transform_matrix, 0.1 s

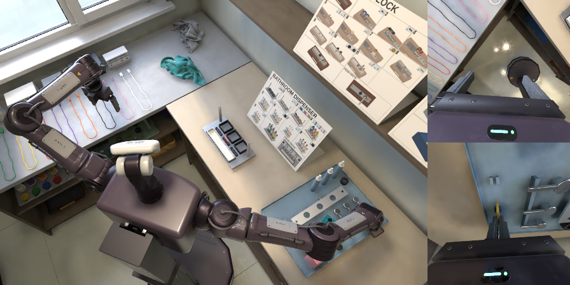R 369 -768 826, 27 -22 -94, 63 77 0, 3. L 399 441 1153, 0 0 -100, 0 -100 0, 110. Base. Camera -190 -356 2190, 46 23 -86, 35 -93 -6
right matrix: -0.727 0.632 0.269 0.369 0.592 0.775 -0.220 -0.768 -0.347 -0.001 -0.938 0.826; gripper: 0.003
left matrix: 1.000 0.001 -0.003 0.399 0.001 -1.000 0.000 0.441 -0.003 0.000 -1.000 1.153; gripper: 0.110
base: 0.000 0.000 0.000

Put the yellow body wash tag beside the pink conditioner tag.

right matrix: -0.711 0.652 0.264 0.369 0.616 0.758 -0.215 -0.757 -0.340 0.010 -0.940 0.855; gripper: 0.000
left matrix: 1.000 0.001 -0.001 0.398 0.001 -1.000 -0.001 0.441 -0.001 0.001 -1.000 1.153
